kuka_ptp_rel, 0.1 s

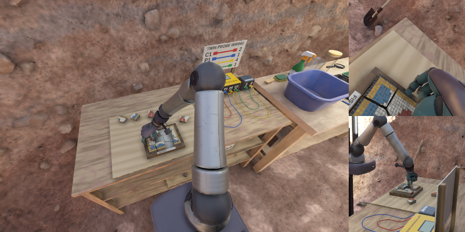R joints 19 49 23 102 33 39 -121, 482 110 52, 0 1 -100, -2 100 1, 28, tips 15 17 124, 15 75 126, 7 45 63, -10 42 56, -22 42 51. Torso joints 740. Base. Camera 16 127 783, 62 -23 -75, -34 -94 0

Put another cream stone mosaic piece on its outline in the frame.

PTP_REL {A1 0.05, A2 -0.47, A3 0.03, A4 0.15, A5 -0.01, A6 0.26, A7 0.21}
GRIP(29.2)
SET_thumb({thumb_x 0.0, thumb_y -1.1, thumb_z 0.0})
SET_index({index_x 0.0, index_y 3.3, index_z 0.1})
